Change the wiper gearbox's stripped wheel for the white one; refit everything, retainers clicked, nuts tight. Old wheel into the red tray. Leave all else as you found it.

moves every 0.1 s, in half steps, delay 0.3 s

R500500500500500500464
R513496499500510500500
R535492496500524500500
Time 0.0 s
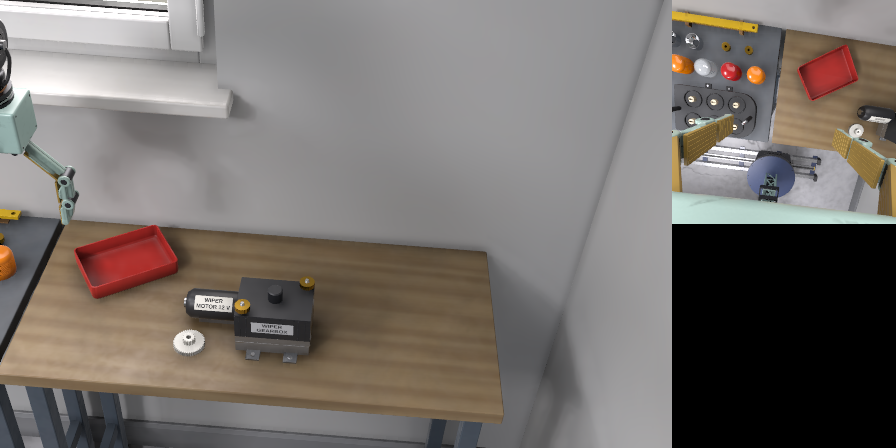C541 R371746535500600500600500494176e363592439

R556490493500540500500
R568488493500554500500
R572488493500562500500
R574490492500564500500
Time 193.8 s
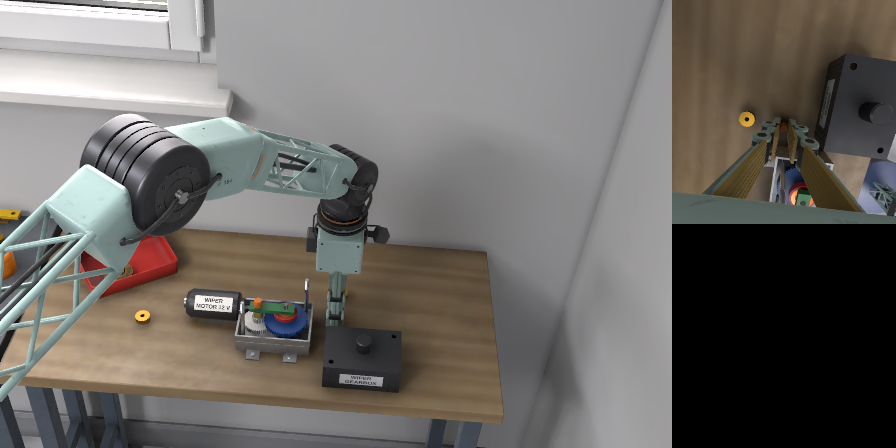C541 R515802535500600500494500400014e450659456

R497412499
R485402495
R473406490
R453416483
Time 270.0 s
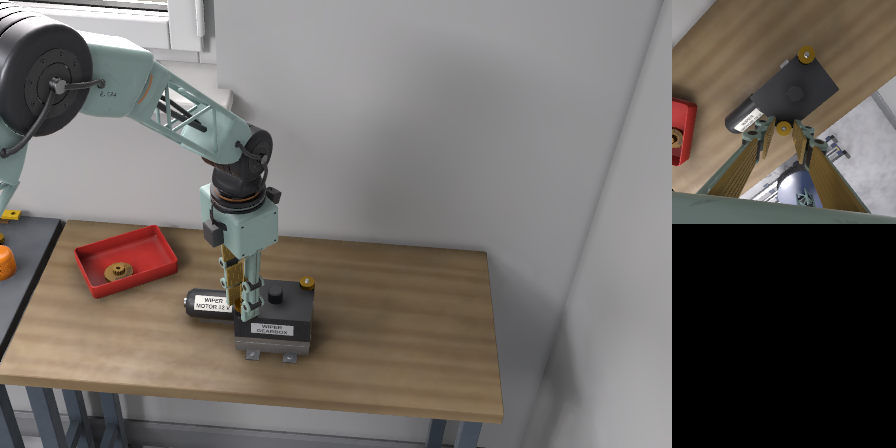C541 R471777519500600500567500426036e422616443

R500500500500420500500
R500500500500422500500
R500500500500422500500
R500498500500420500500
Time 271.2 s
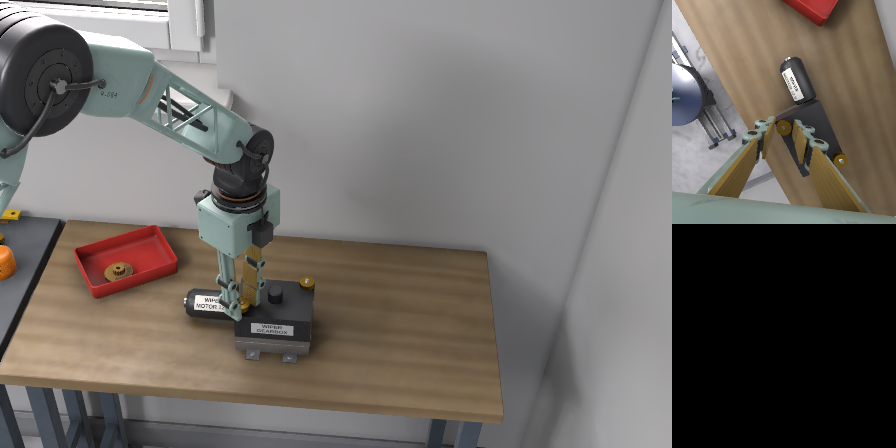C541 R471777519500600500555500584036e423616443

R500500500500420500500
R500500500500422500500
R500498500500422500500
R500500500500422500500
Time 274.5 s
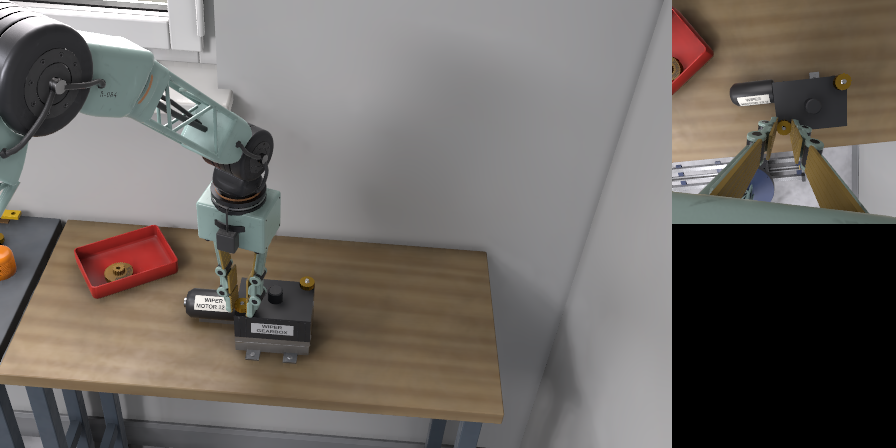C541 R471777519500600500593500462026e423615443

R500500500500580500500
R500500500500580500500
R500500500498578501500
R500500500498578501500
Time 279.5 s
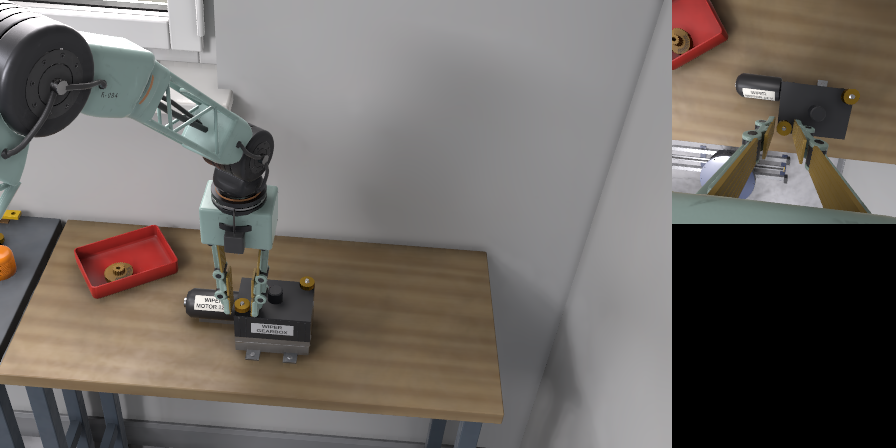C541 R471777519500600500600500499036e423616444

R500500500500422500500
R500500500500420500500
R500500500500420500500
R500500500502422499500
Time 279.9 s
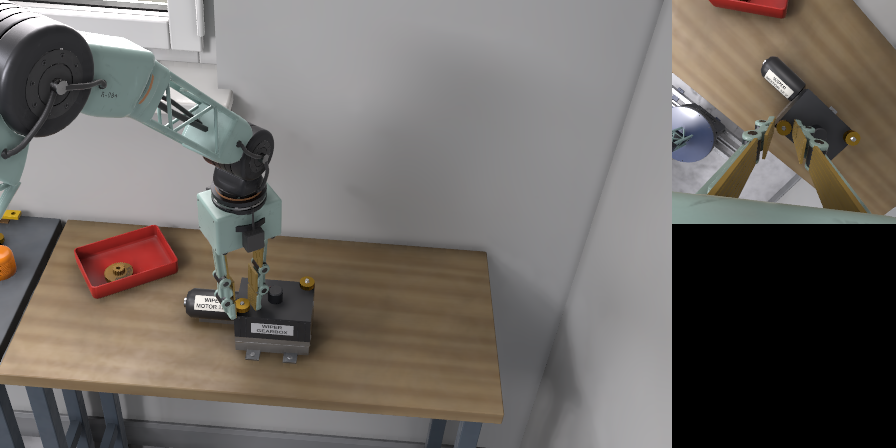C541 R471777519500600500582500557036e423616444

R500500500500422500500
R500500500500420500500
R500500500500422500500
R501500497500422500500
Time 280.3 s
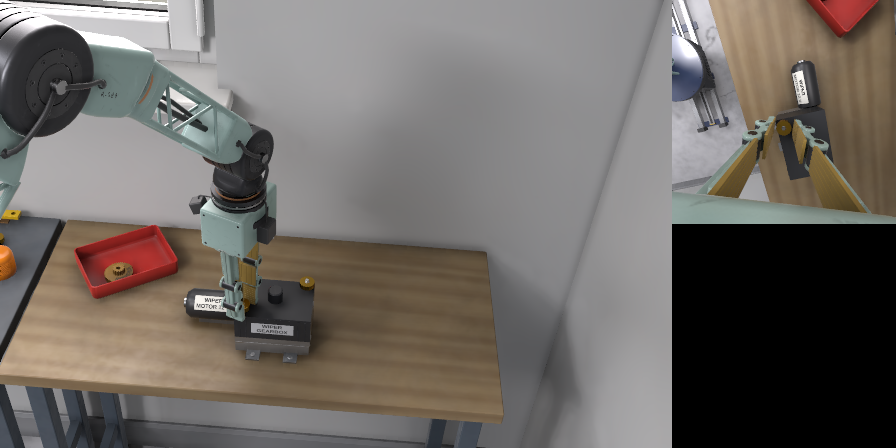C541 R471777519500600500535500594036e423616444

R500500500500420500500
R500500500500420500500
R500500500500430500464
R500500500500460500500
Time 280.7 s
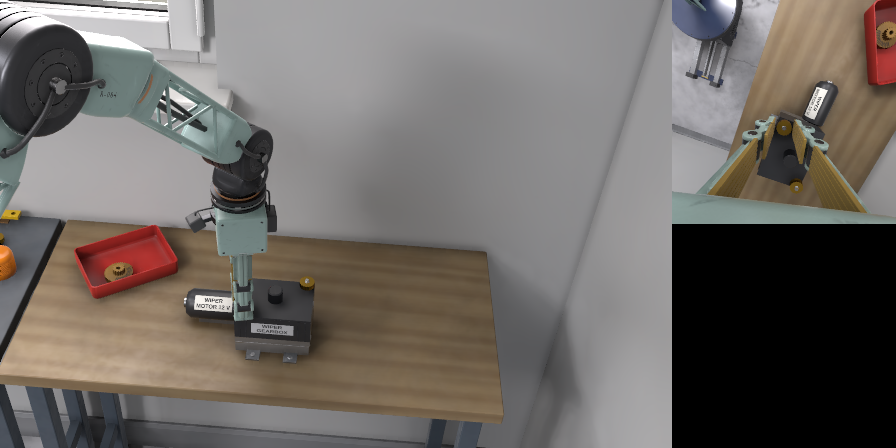C541 R471777518500600500475500597036e423616443

hold
hold
hold
hold
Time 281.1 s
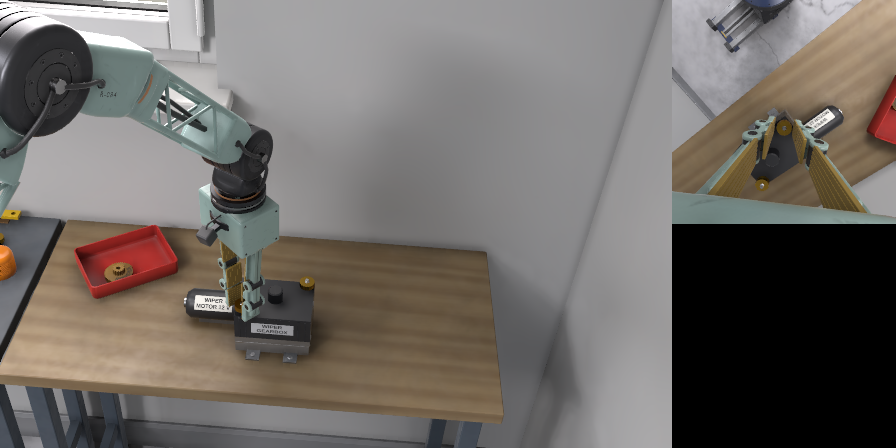C541 R471777518500600500434500575036e422616444

hold
R500500500500534500500
R500500500500568500500
R500500500500580500500
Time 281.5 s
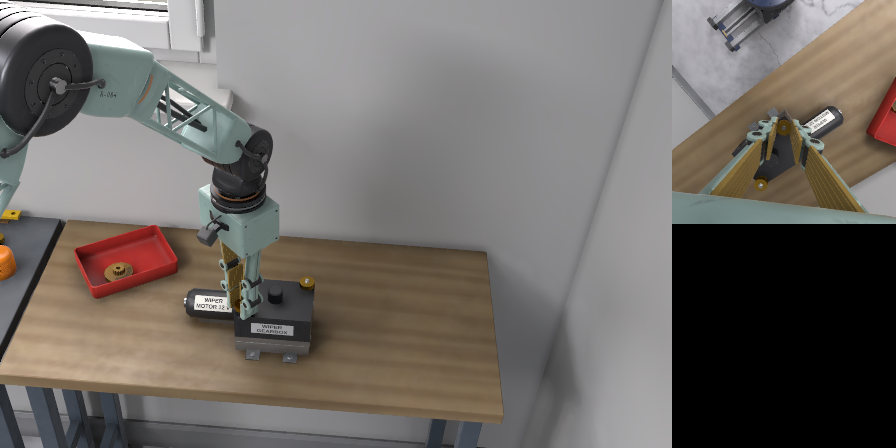C541 R471777519500600500433500574026e422616444

R500500500500578500500
R500500500500578500500
R500500500500580500500
R500500500500580500500
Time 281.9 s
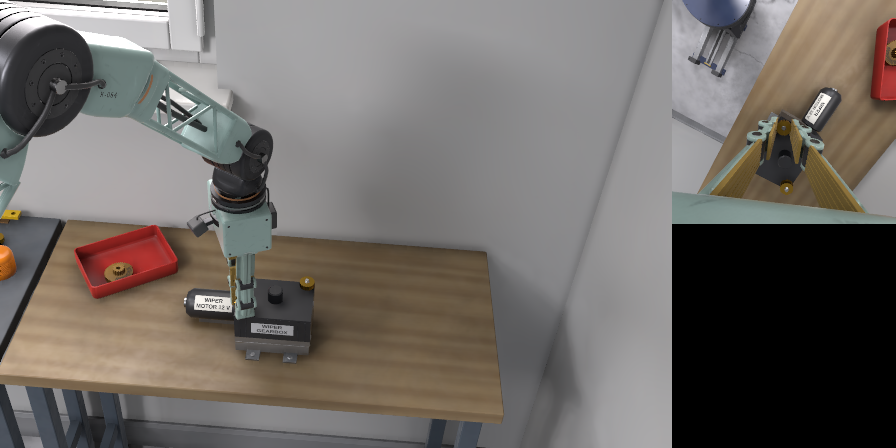C541 R471777519500600500475500597026e422616444

R500500500500580500500
R500500500500580500500
R500500500500578500500
R500500500500578500500
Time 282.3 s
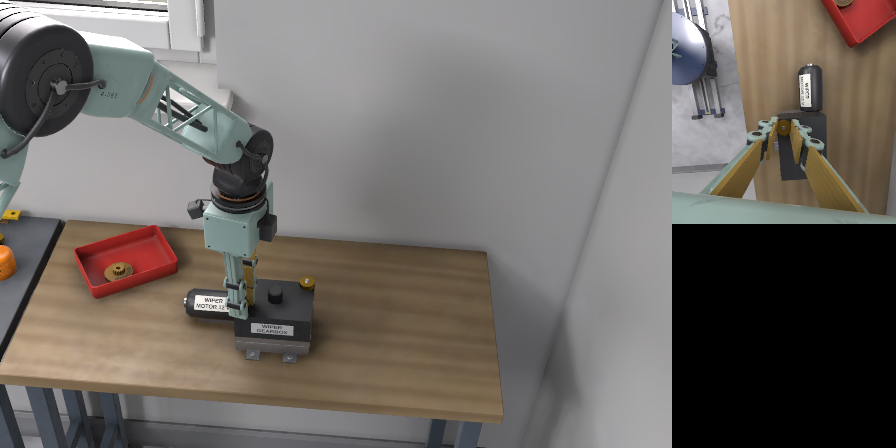C541 R471777519500600500535500594026e423616444

R500500500500580500500
R500500500500580500500
R500500500500580500500
R500500500500580500500
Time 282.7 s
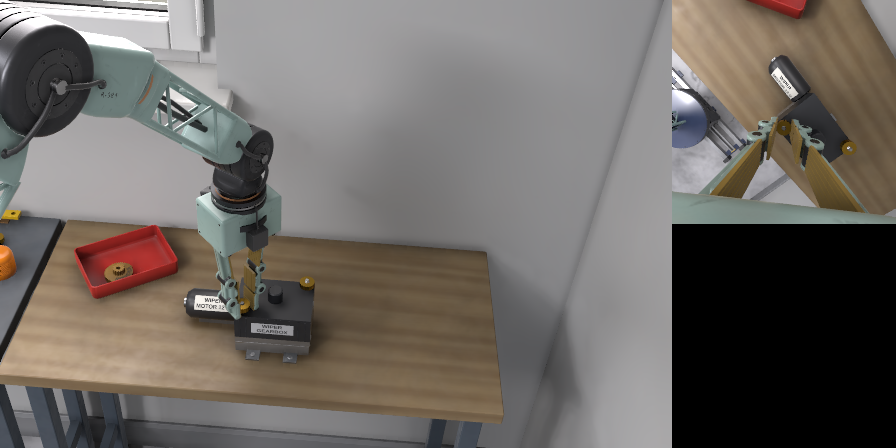C541 R471777519500600500582500557026e423616444

R500500500500578500500
R500500500500578500500
R500500500500580500500
R500500500500580500500
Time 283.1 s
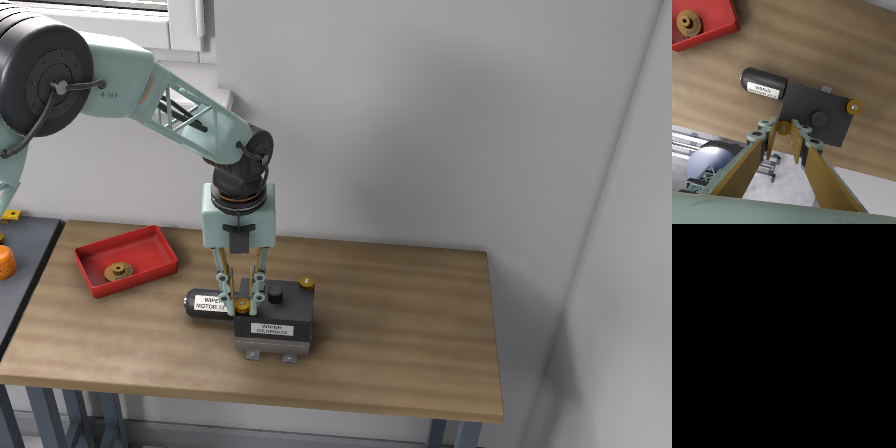C541 R471777519500600500600500499026e423616444

R500500500500580500500
R500500500500580500500
R500500500500580500500
R500500500500578500500
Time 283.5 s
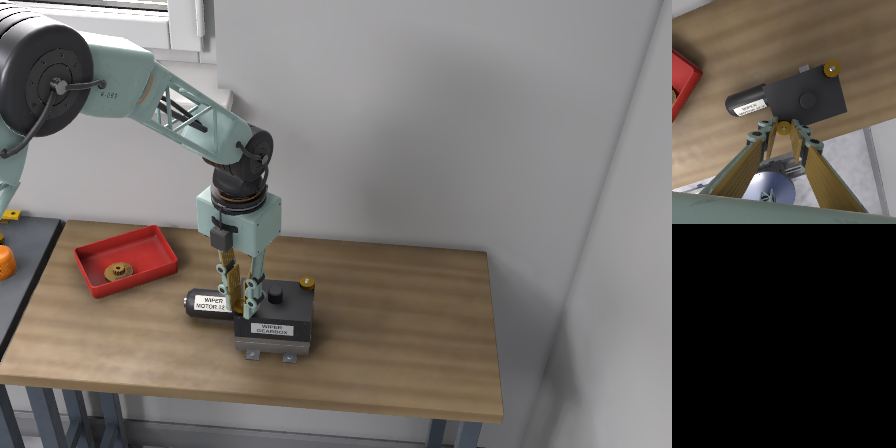C541 R471777519500600500582500442026e423616444

R500500500500578500500
R500500500500580500500
R500500500500580500500
R500500500500578500500
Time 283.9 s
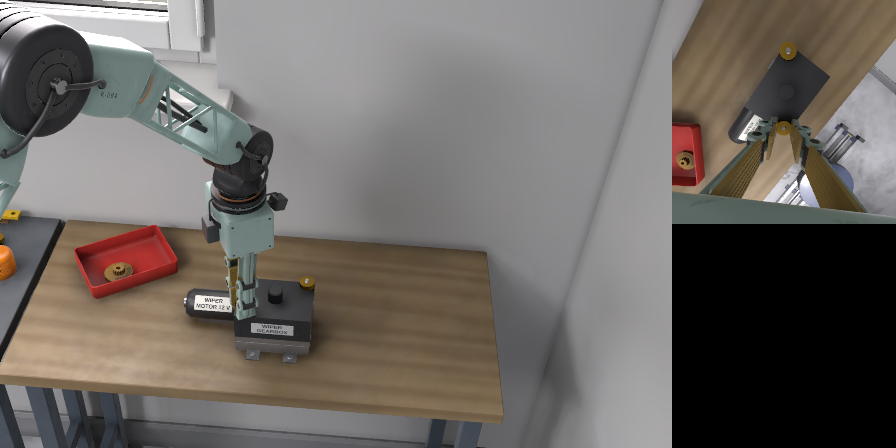C541 R471777519500600500534500406026e423616443

R500500500500580500500
R500500500500580500500
R500500500500580500500
R500500500500580500500
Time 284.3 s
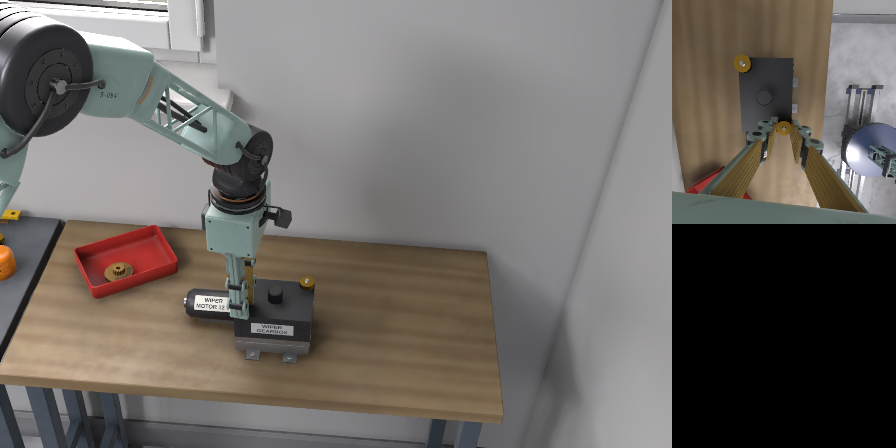C541 R471778519500600500474500403026e423616443

R500500500500578500500
R500500500500578500500
R500500500500580500500
R500500500500580500500
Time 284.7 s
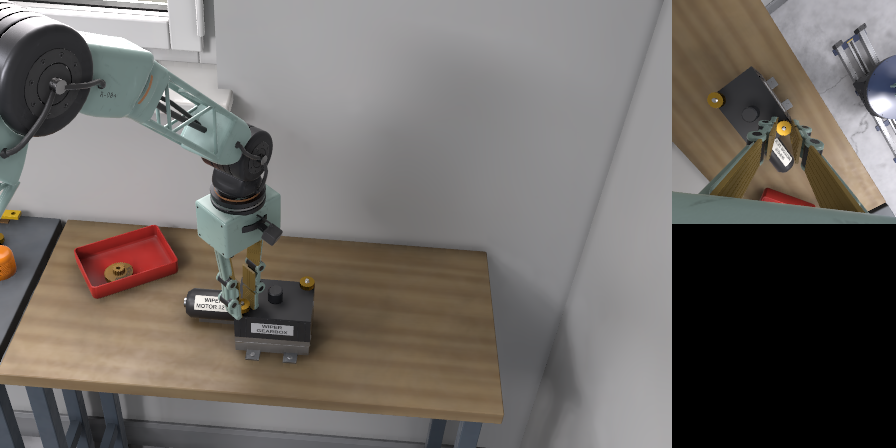C541 R471778519500600500423500436026e422616443

R500500500500580500500
R500500500500580500500
R500500500500570500510
R500500500500538500500
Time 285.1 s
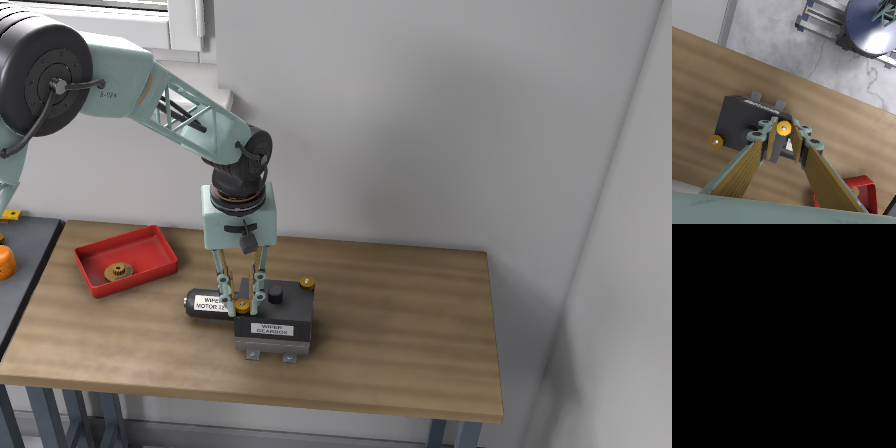C541 R471778519500600500401500484026e422616444

hold
hold
hold
hold
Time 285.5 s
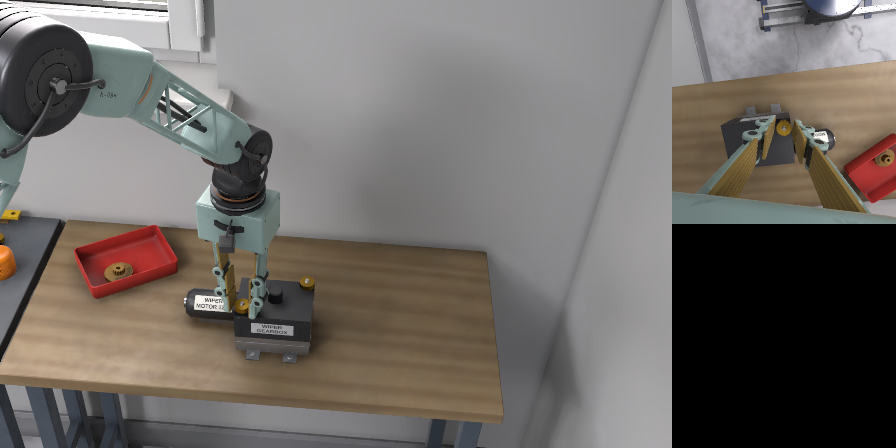C541 R471778519500600500405500532036e422616444

R500500500500466500500
R500500500500432500500
R500500500500420500500
R500500500500420500500
R500500500500422500500
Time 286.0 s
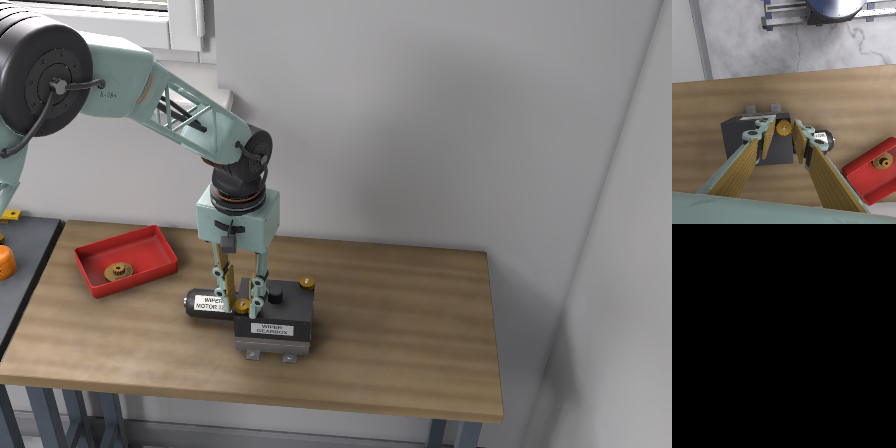C541 R471778519500600500402500521036e422616444

R500500500500422500500
R500500500498420501500
R500500500498420501500
R500500500500422500500
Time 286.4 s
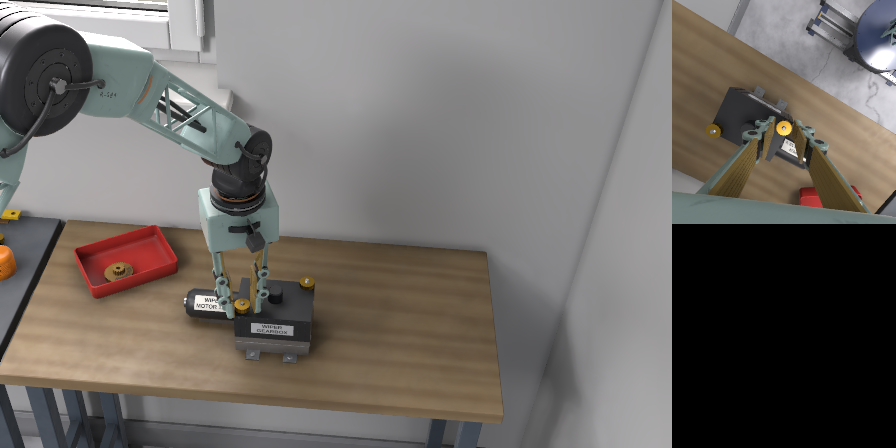C541 R471778519500600500408500462036e422616444

R500500500500422500500
R500500500500420500500
R500502500500420500500
R500500500500420500500
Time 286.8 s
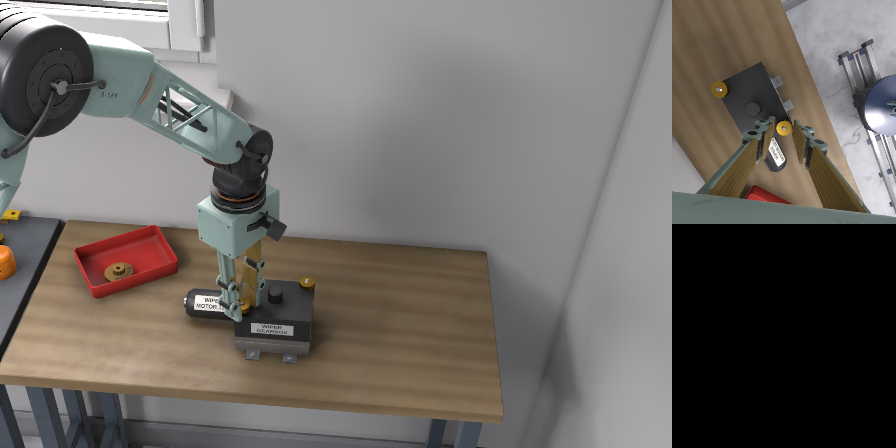C541 R471778519500600500446500416036e422616444

R500498500500422500500
R500500500500422500500
R500500500500420500500
R500500500500420500500
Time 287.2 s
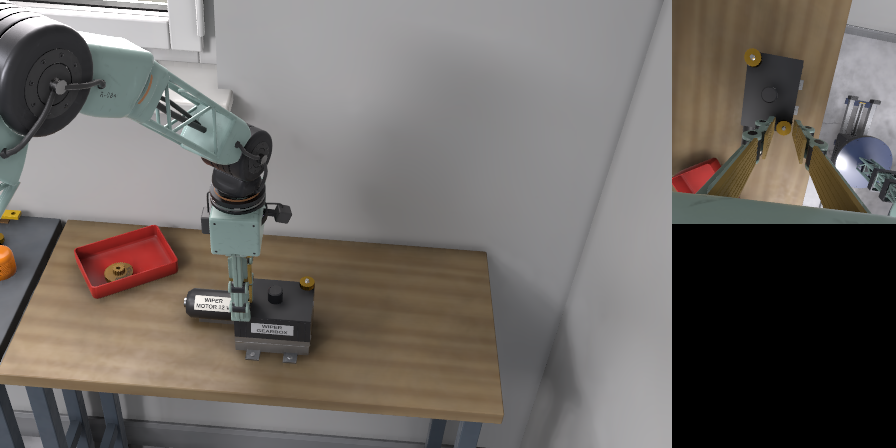C541 R471778519500600500505500400036e422616444

R500500500500422500500
R500500500500422500500
R500502500500420500500
R500500500500420500500
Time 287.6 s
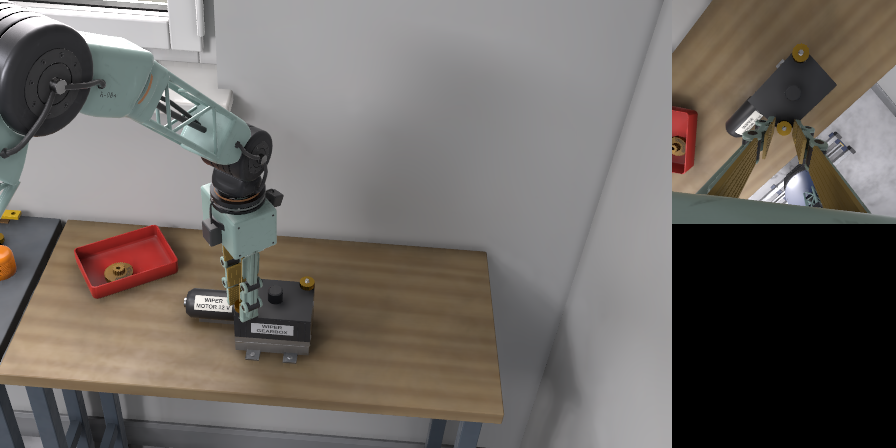C541 R471778519500600500561500421036e422616444

R500498500500422500500
R500500500500422500500
R500500500500420500500
R500500500500420500500
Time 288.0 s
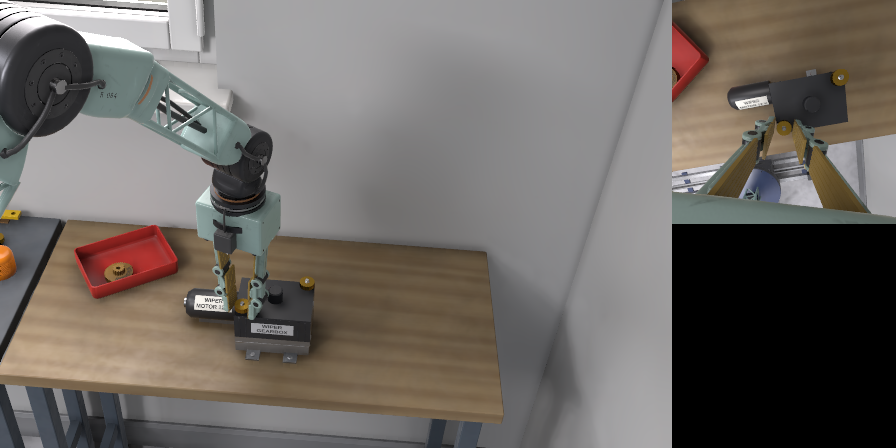C541 R471778519500600500593500463036e423616443

R500500500500422500500
R502500499500422500500
R502500499500422500500
R500500500500422500500
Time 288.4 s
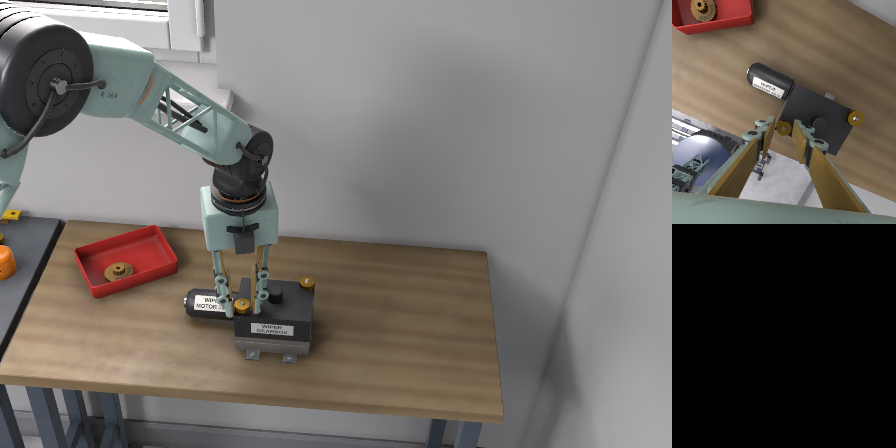C541 R471778519500600500595500530036e423616443

R500500500500420500500
R500500500500420500500
R500500500500420500500
R500500500500422500500
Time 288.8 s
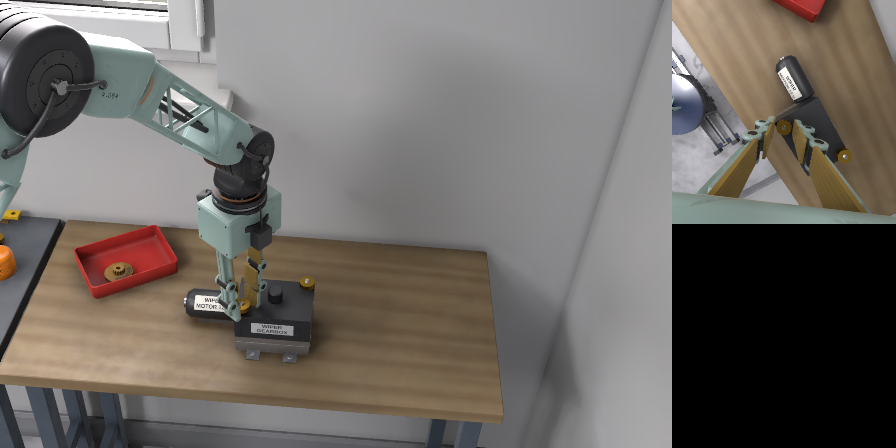C541 R472777518500600500568500574036e423616443

R500500500500422500500
R500500500500422500500
R500500500500420500500
R500500500502420499500
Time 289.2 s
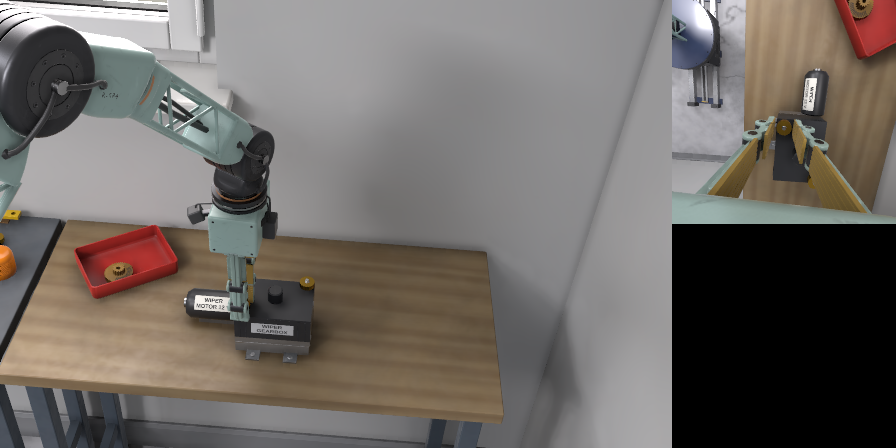C541 R471778519500600500505500600036e423616444

R500500500502432499464
R500500500500462500500
R500502500500486500500
R500500500500498500500
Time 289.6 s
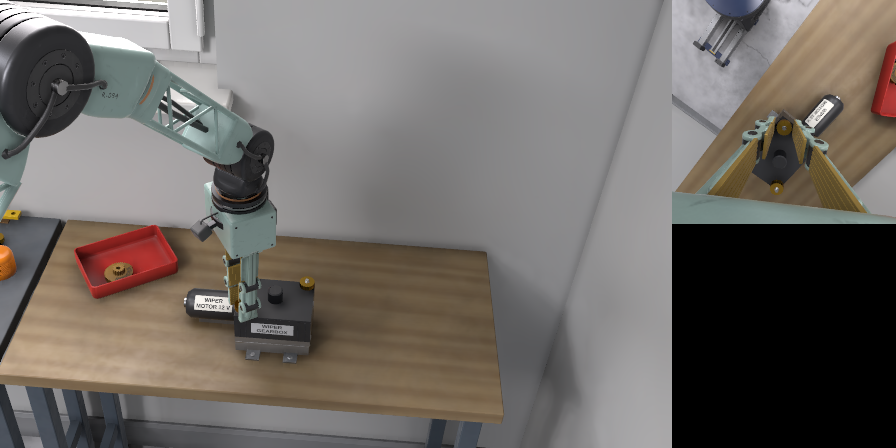C541 R472778519500600500453500588036e423616444

hold
hold
hold
hold
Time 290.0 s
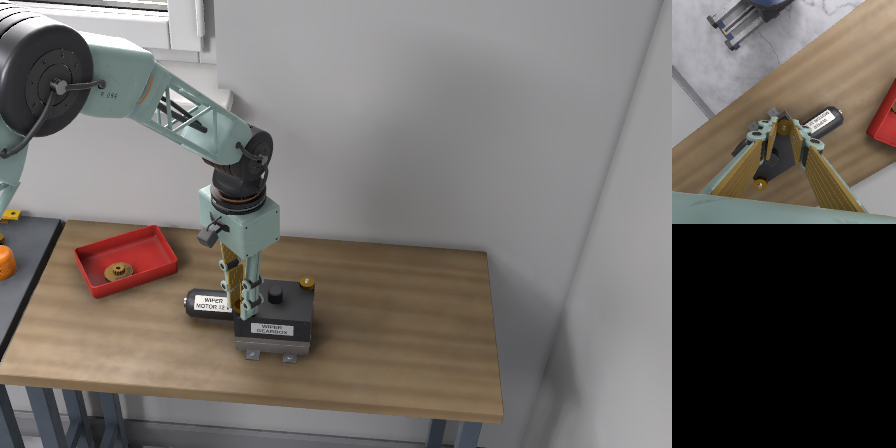C541 R471778519500600500432500573026e423616444

R500500500500534500500
R500500500500568500500
R500500500500580500500
R500500500500580500500
R500500500500578500500
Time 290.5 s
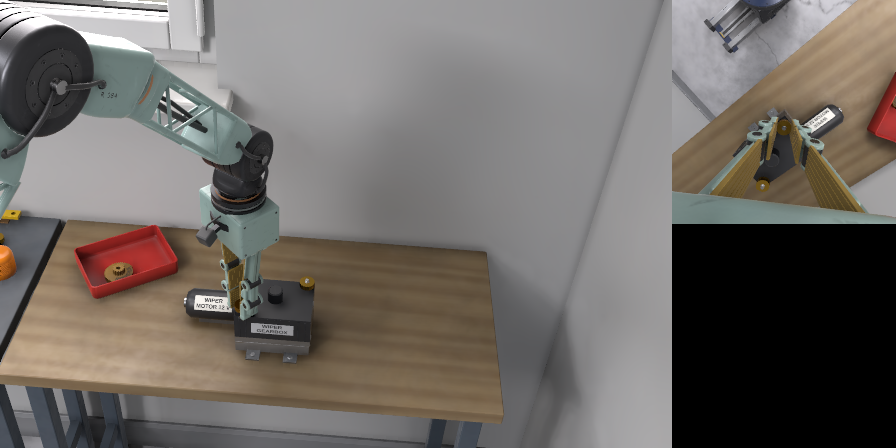C541 R471778519500600500435500576025e423616444

R500500500500580500500
R500500500500580500500
R500500500500578500500
R500500500500578500500
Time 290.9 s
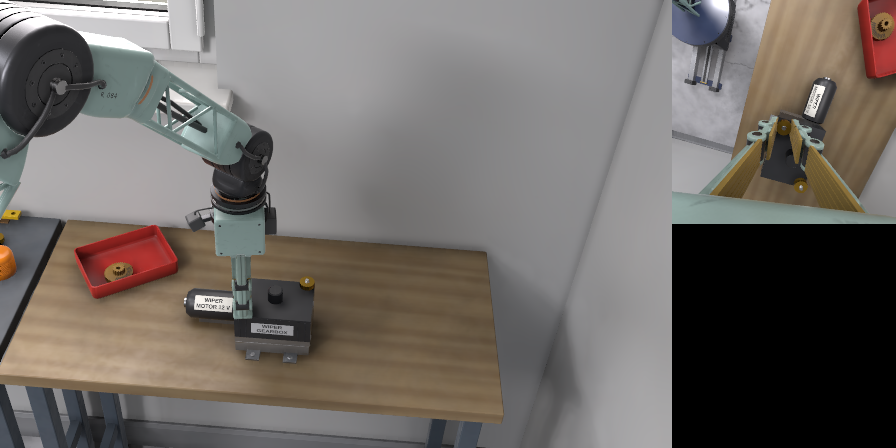C541 R471778519500600500497500600025e423616444

R500500500500580500500
R500500500500580500500
R500500500500580500500
R500500500500578500500
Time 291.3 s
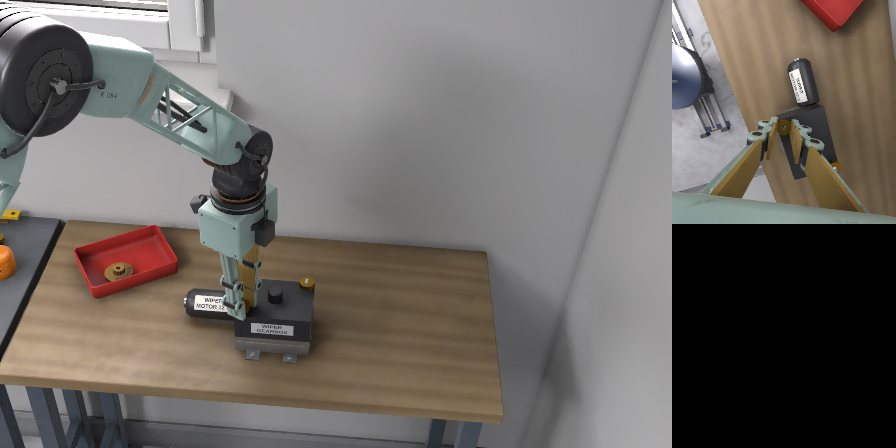C541 R471778519500600500555500584025e423616444

R500500500500578500500
R500500500500580500500
R500500500500580500500
R500500500500580500500
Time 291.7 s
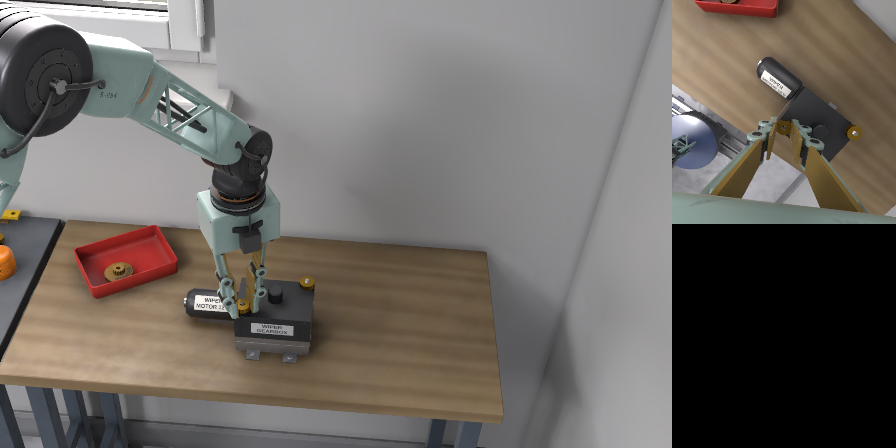C541 R471778518500600500593500537025e422616444

R500500500500580500500
R500500500500578500500
R500500500500578500500
R500500500500580500500
